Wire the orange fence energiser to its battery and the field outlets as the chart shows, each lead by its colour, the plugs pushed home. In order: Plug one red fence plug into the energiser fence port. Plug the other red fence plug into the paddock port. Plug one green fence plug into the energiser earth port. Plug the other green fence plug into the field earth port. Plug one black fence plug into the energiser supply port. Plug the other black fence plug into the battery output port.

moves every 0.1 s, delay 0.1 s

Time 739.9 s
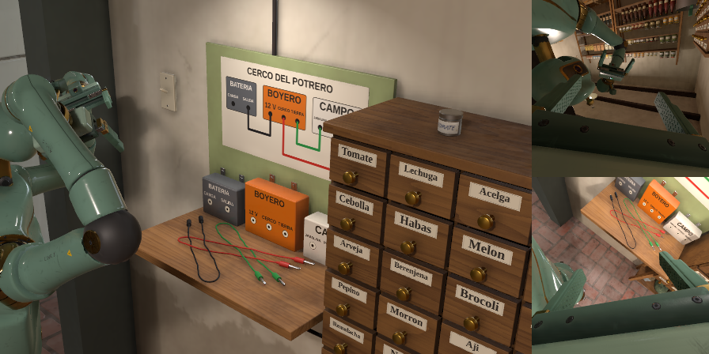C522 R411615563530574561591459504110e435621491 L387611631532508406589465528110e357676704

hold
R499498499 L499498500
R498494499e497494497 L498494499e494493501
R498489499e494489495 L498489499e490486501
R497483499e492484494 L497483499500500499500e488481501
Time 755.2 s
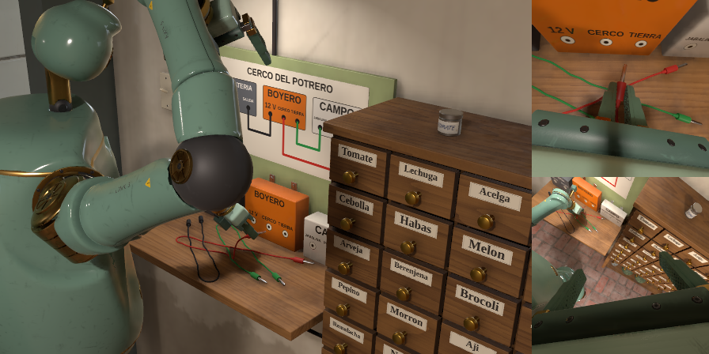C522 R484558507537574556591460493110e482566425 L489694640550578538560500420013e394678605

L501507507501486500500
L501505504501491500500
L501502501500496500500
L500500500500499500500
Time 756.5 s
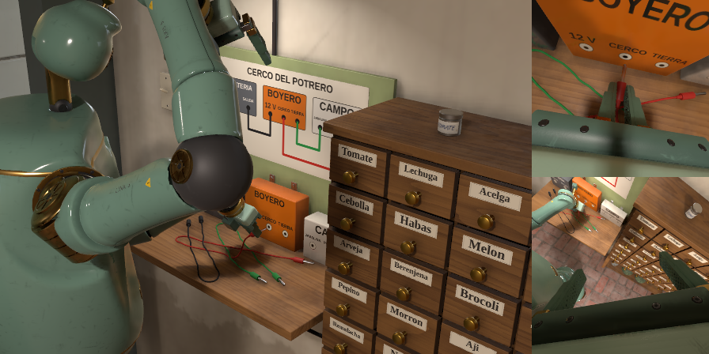C522 R484558507537574556591460493110e482566425 L491696649543577547574500432013e401677603

L505500505
L504499505
L504499505
hold
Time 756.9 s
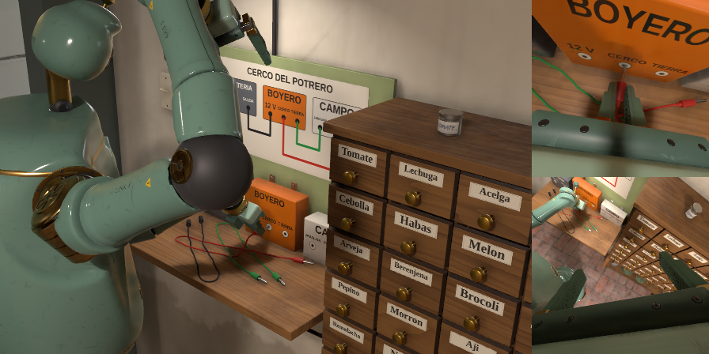C522 R484558507537574556591460493110e482566425 L493696652543577547573500432013e404677604

hold
hold
hold
L500499500
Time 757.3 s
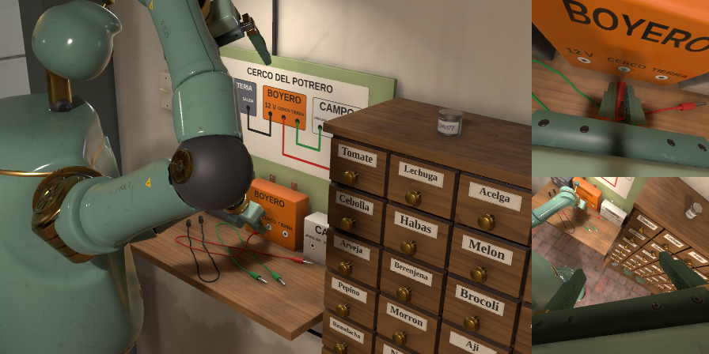C522 R484558507537574556591460493110e482566425 L494696652543577547574500432013e404676605

hold
L501499501
L504500504
L507500506
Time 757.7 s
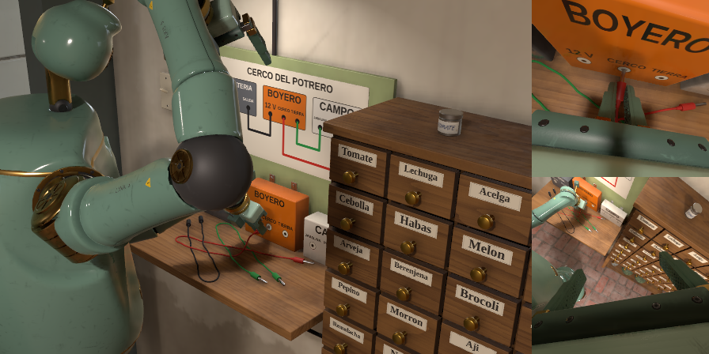C522 R484558507537574556591460493110e482566425 L494696653543578547574500432013e404676605

L508500507
L508500508
L507500508
L509500510
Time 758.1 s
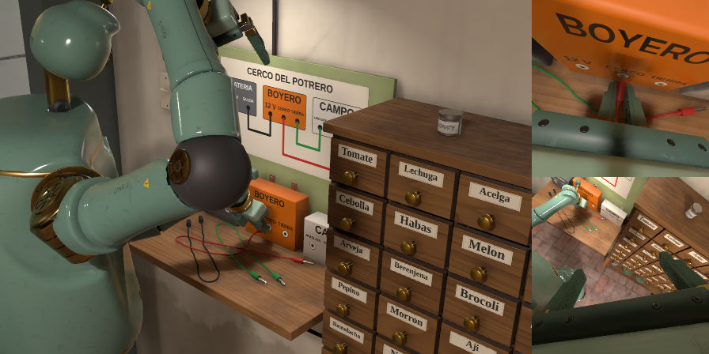C522 R484558506537574556591459493110e482566425 L496696654542578546574500432013e407675606

L511500512
L511499511
L507499507
hold
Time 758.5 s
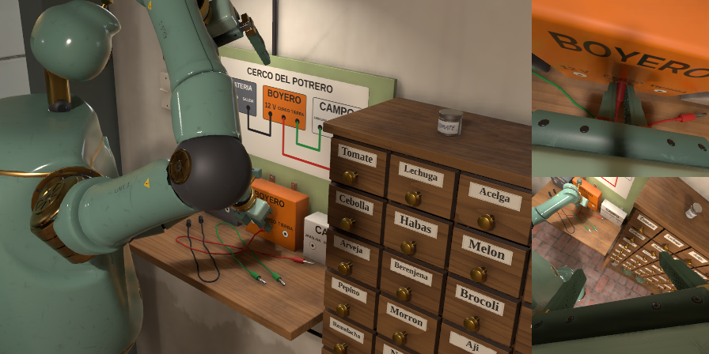C522 R484558506537574556591460493110e482566425 L498696656542578546573501432013e409674608

hold
hold
hold
L503499503
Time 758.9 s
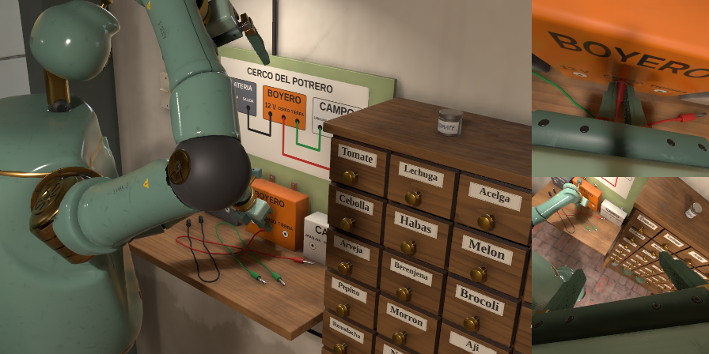C522 R484558506537574556591459493110e482566425 L498696656542579546573501432013e409674608

L501499501
L500499500
L499499499
hold
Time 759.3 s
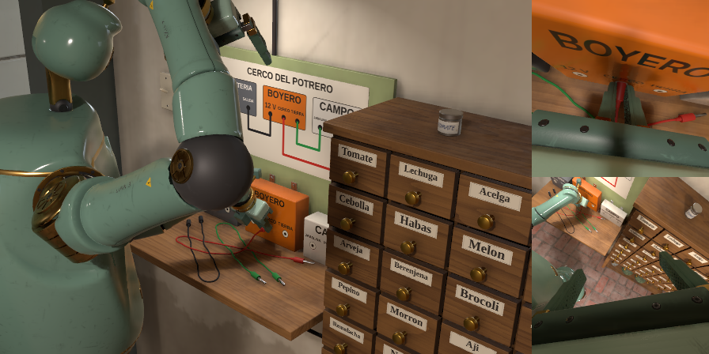C522 R484558507537574556591460493110e482566425 L498696656542578546573500432013e408675608

hold
hold
L499498499500500500511
hold
L500499499
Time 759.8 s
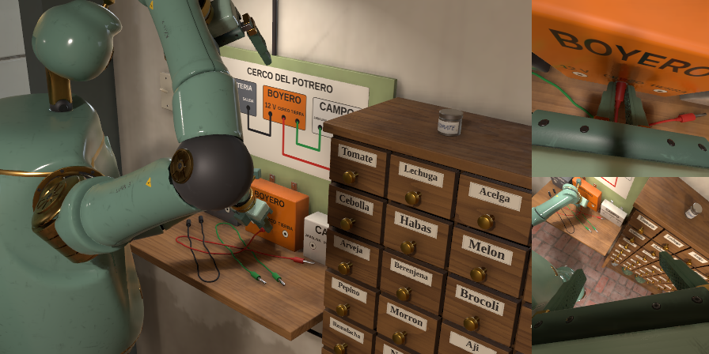C522 R484558507537574556591460493110e482566425 L498696656543578546573500432024e408675607

hold
L499499499
L496492495e497501500
L495485491500501500504
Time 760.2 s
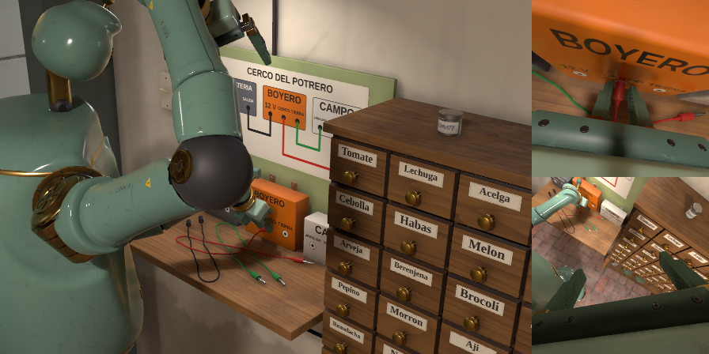C522 R484558507537574556591460493110e482566425 L498696656543578546573500432024e408675607

L497482487500505500500
L500484485500510499500
L504487484500514499500
L508489483500517500500
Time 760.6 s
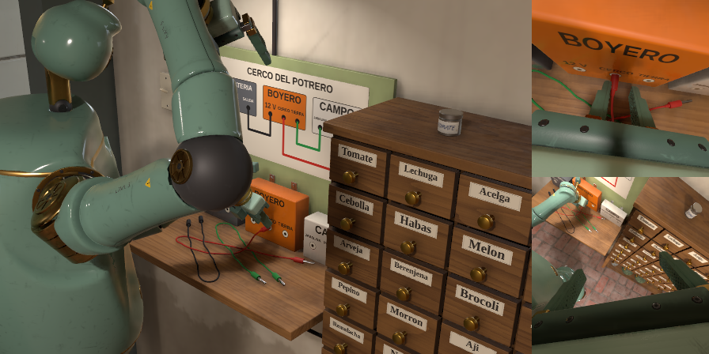C522 R484558507537574556591460493110e482566425 L497689651546577543568500427028e406675607

L511493483500518500500
L513496484500519499500
L515498484499519499500
L516500485499519499500
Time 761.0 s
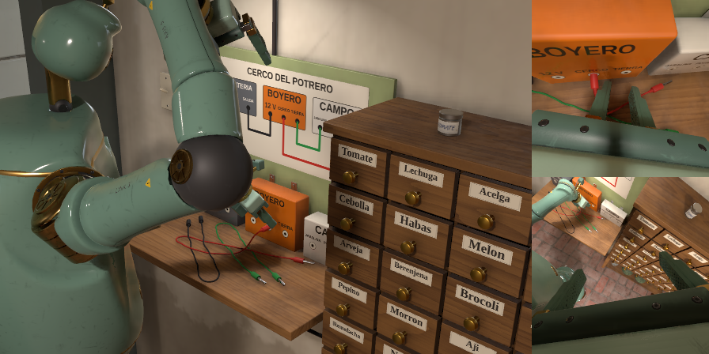C522 R484558507537574556591460493110e482566425 L501686644556577530547500412028e405674610

L517503485500519499500
L516505486500519499500
L516506487499519499500
L515508488499519499500
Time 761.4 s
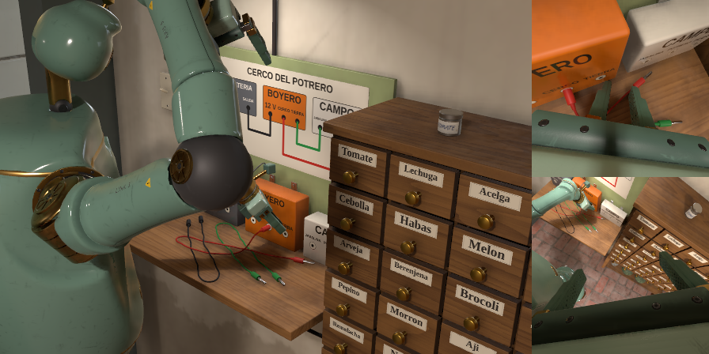C522 R484558507537574556591460493110e482566425 L508687637563576514521500402028e407672616

L513510490500519499500
L510510492500518499500
L506508495500515499500
L503506497500511500500
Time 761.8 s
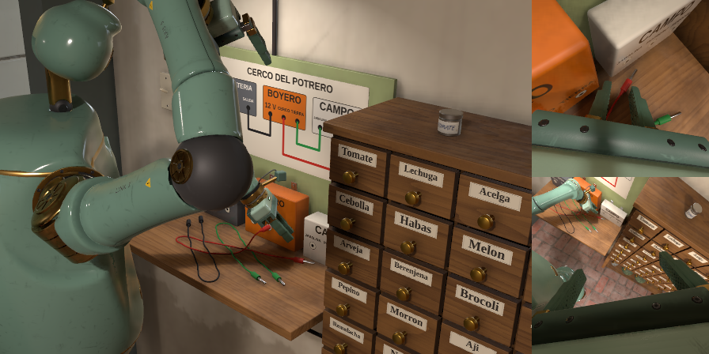C522 R484558507537574556591460493110e482566425 L514691633565576496494500400028e409669620

L501503498499506500500
hold
hold
L503506498501498500500
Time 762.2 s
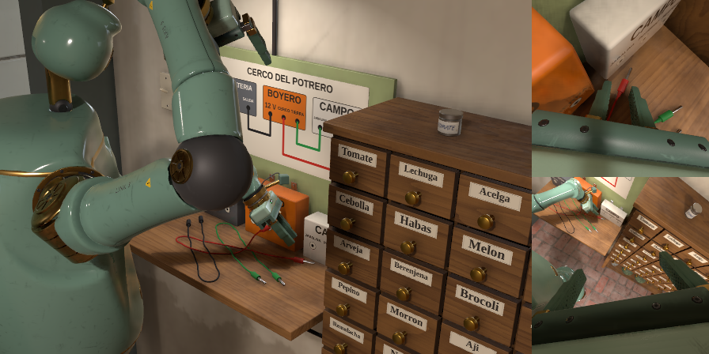C522 R484558507537574556591460493110e482566425 L515693632565576489483500401028e410667622

L507513495501496500500
L509517494500495500500
L508519495500495500500
L506519496500495500500
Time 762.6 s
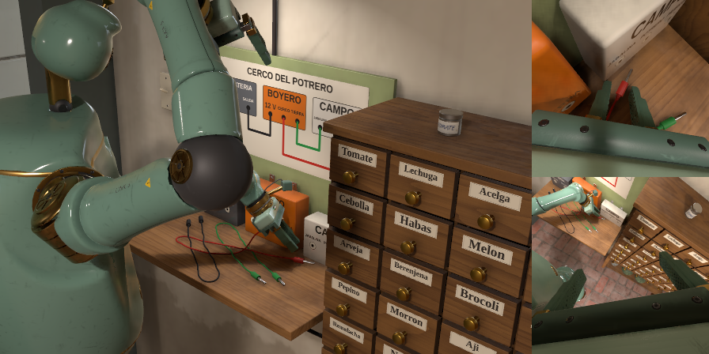C522 R484558507537574556591460493110e482566425 L518698631565576492488500401028e412669619

L503517497500495500500
L501513498
L500509499
hold
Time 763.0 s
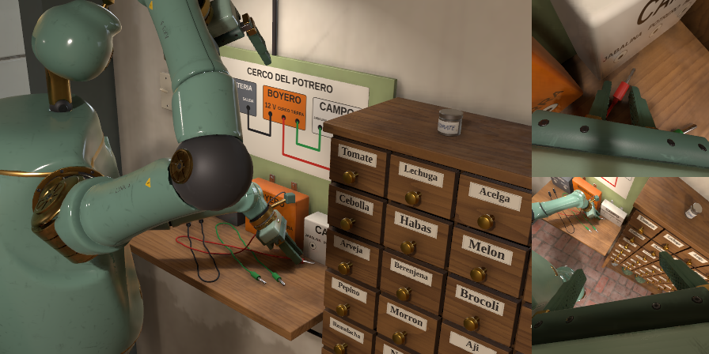C522 R484558507537574556591460493110e482566425 L520705630565576496494500400028e413670615

hold
hold
L500502500500500500472
hold
hold
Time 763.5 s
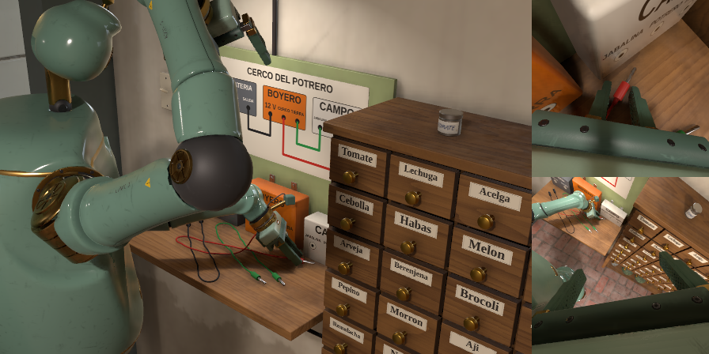C522 R484558507537574556591460493110e482566425 L520705630566575496494500400021e413670615

hold
L500497499
L500487498
L501477494500497500500
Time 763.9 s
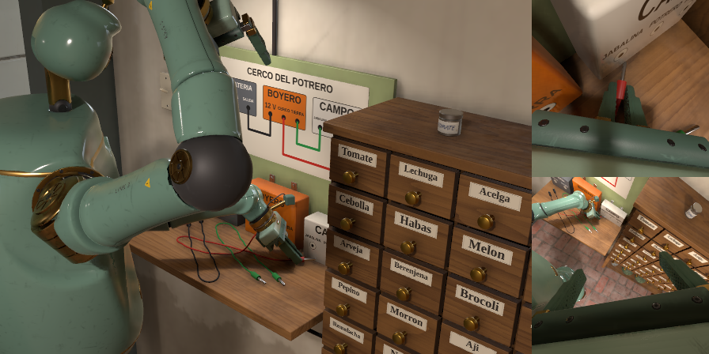C522 R484558507537574556591460493110e482566425 L520705629566575496494500400013e413670615

L502474489500493500500
L504477484500488500500
L505480480501484500500
L506485477501481500500
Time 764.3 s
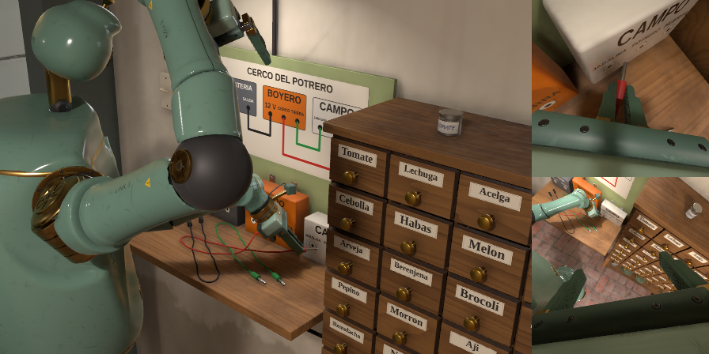C522 R484558507537574556591460493110e482566425 L521696625566575502504500400013e414671612

L506488476501480500500
L506492476500481500500
L507495476500481500500
L508499477501480500500
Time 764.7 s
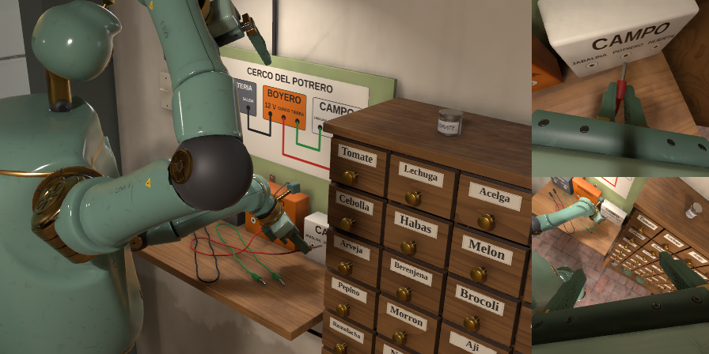C522 R484558507537574556591460493110e482566425 L523691616563575520531500405013e420673598

L508503480501480500500
L508507484501480500500
L508509490501481500500
L508510495501483500500
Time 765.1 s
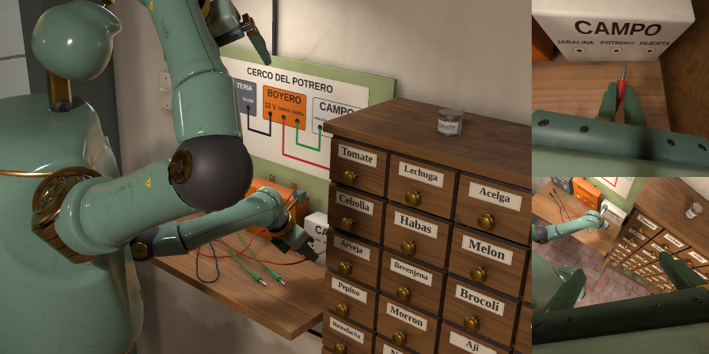C522 R484558507537574556591460493110e482566425 L527692607554575538557500418013e427672583

L506510500500486500500
L503507502500491500500
L501503501500496500500
hold
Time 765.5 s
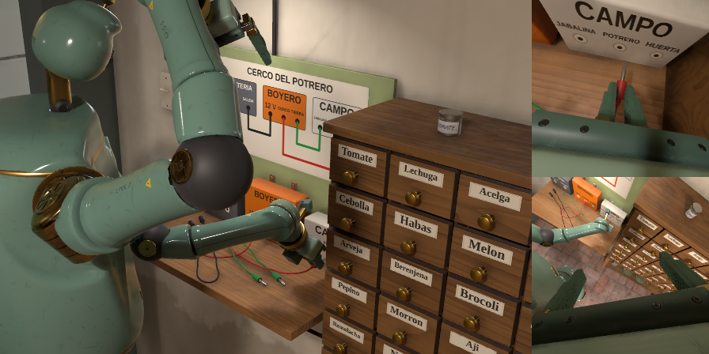C522 R484558507537574556591460493110e482566425 L530696607545575548573500432013e433668578

hold
hold
L500500504499501501500
L500500509497502502500
L501500511496503503500
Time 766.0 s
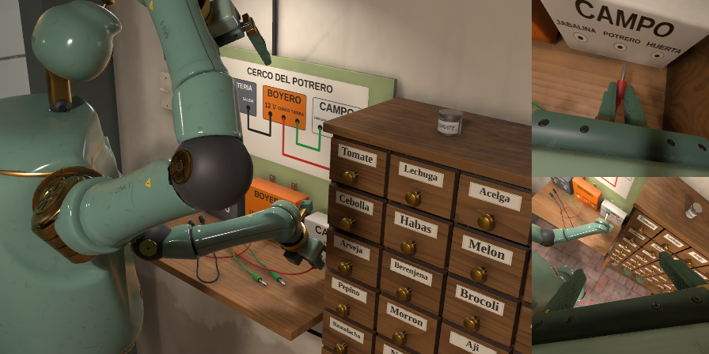C522 R484558507537574556591460493110e482566425 L530696607544576548573500432013e433668578

L502500511497503503500
L503500509
L504500507
L504500506
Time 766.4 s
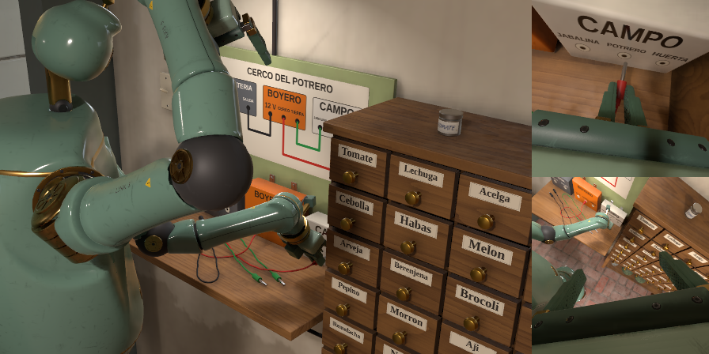C522 R484558507537574556591460493110e482566425 L531697612543579543571500429013e435667581

L505500505
L505500505
L504499505
L505499504
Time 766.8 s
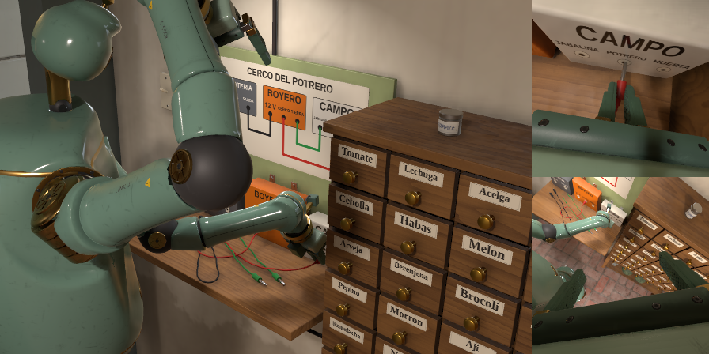C522 R484558507537574556591460493110e482566425 L532697614543579543571500429013e437665583

L504499502500501499500
hold
hold
L503499502
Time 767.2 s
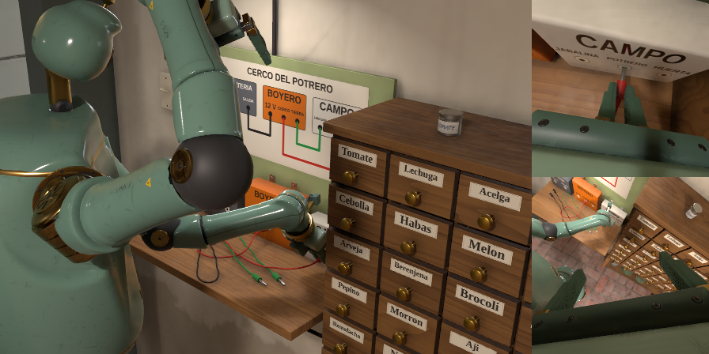C522 R484558507537574556591460493110e482566425 L533697615543580543571500429013e438665584

L506499505
L508499507
L509499508
L509499508
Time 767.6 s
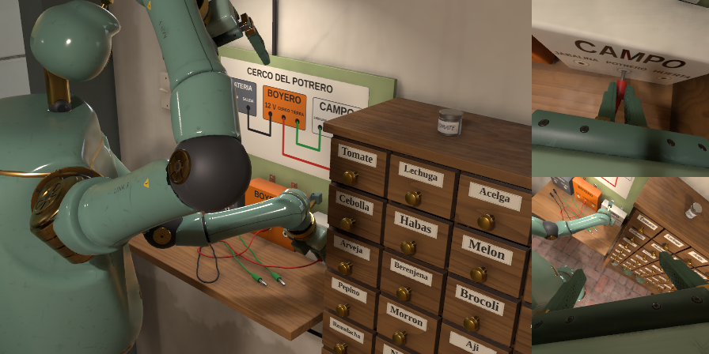C522 R484558506537574556591460493110e482566425 L534697617542580543571500430013e440663585

L510500509
L511500510
L512500511
hold
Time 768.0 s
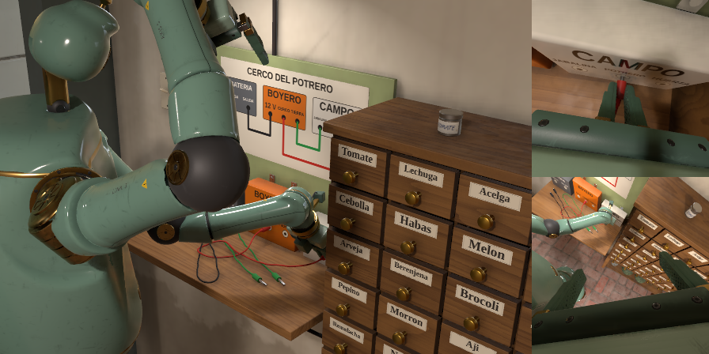C522 R483558506537574556591459493110e482566425 L536697618542581542571500430013e442661587

L506500506
hold
hold
L503500503
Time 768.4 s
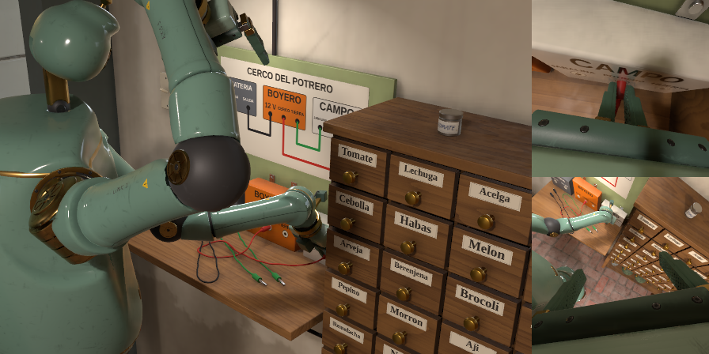C522 R483558506537574556591459493110e482566425 L537697619542581542571500430013e443661587

L501500501
L500499499
hold
L499499499
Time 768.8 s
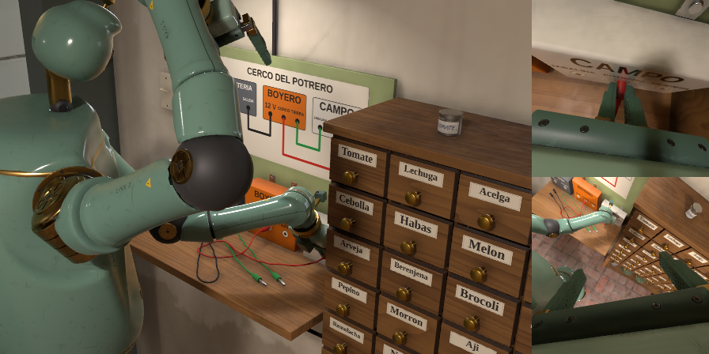C522 R484558507537574556591460493110e482566425 L537697619542580543571500430013e442662587

hold
hold
hold
L500499499500501500511
hold
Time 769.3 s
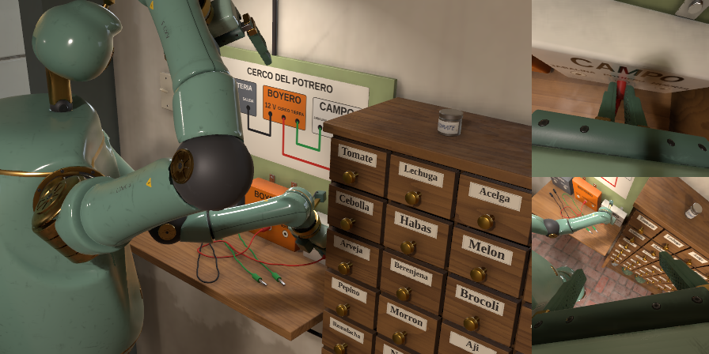C522 R484558507537574556591460493110e482566425 L537697619543580543571500430013e441662587

L499500499
hold
L498497499
L495492497
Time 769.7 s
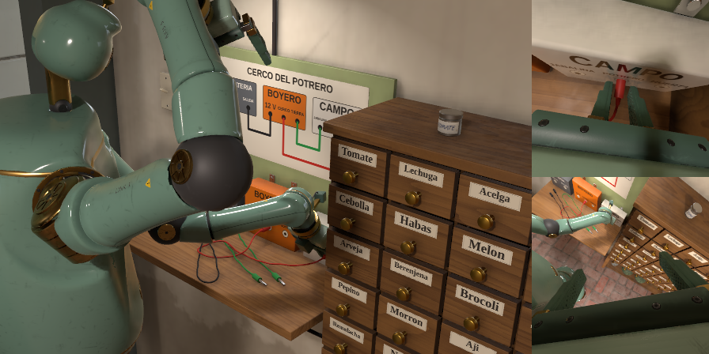C522 R484558507537574556591460493110e482566425 L537697619543580542570500429024e441662587

L492488494500503500500
L489487493500507500500
L486488494500512500500e482513503
L484489495500516499500e479515508
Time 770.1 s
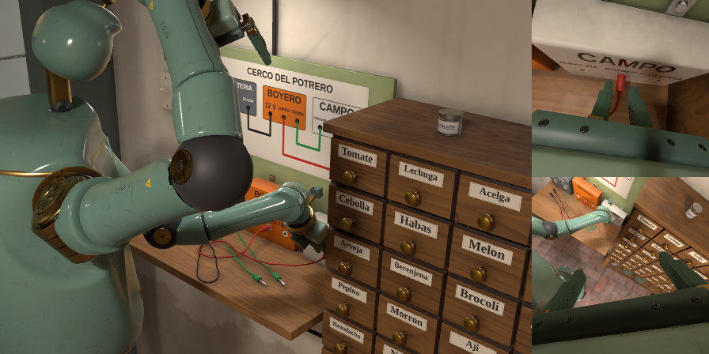C522 R484558507537574556591460493110e482566425 L534693616545580540567500426024e438664585

L482491496500518500500e478514509
L480492496500519500500
L480493497499519500500
L479495497499519500500
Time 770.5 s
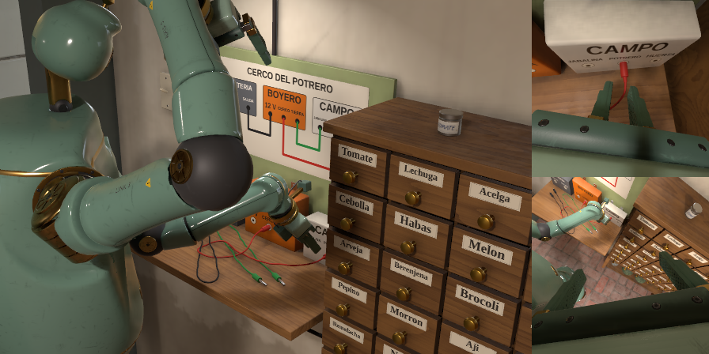C522 R484558507537574556591460493110e482566425 L526688614554579528546500411024e429671588

L478496498500519500500
L477497499500519500500
L476498499499519500500
L476499500499519500500
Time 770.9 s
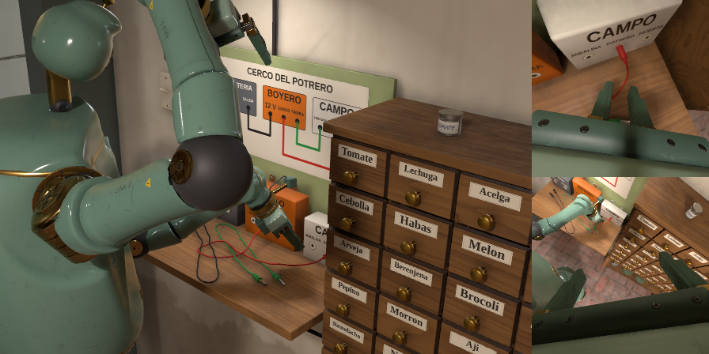C522 R484558507537574556591460493110e482566425 L517686613560579512520500402024e419675593

L476500500499519500500
L476501500499519500500
L477501500500520500500
L478502501500519500500
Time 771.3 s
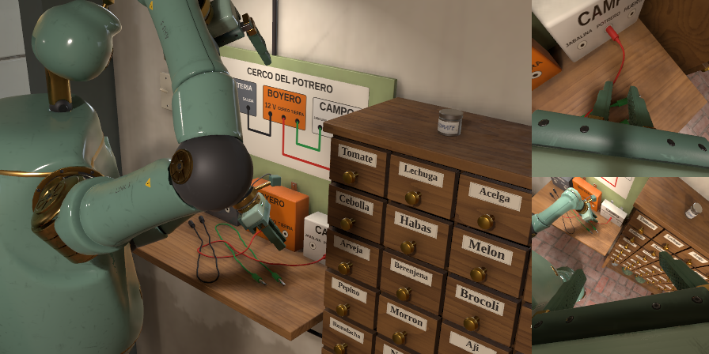C522 R484558507537574556591460493110e482566425 L507686612561579495492500400024e410676600

L478503501499519501500
L479504501499519501500
L481505500499519500500
L483505500499520500500
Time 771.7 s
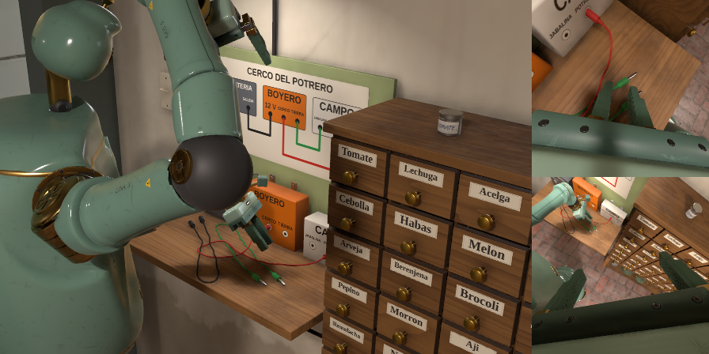C522 R484558507537574556591460493110e482566425 L498687612557579479465500406024e402676608

L485505500499520500500
L487506500499519500500
L489506499500518500500e500495511
L491506499500519500500e504495509
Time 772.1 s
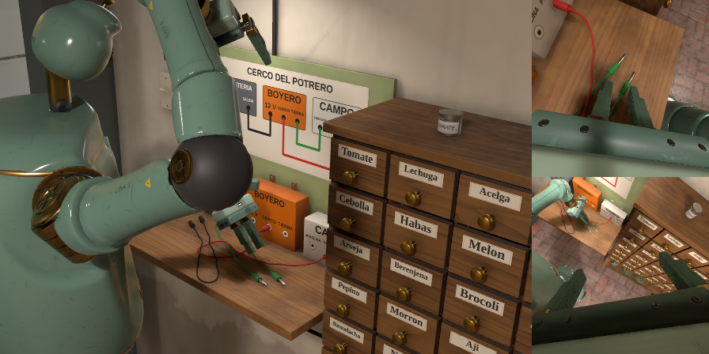C522 R484558507537574556591460493110e482566425 L491690612549579463440500420024e398673615

L494506498499517500500
L497505499499514500500
L499503499500510500500
hold
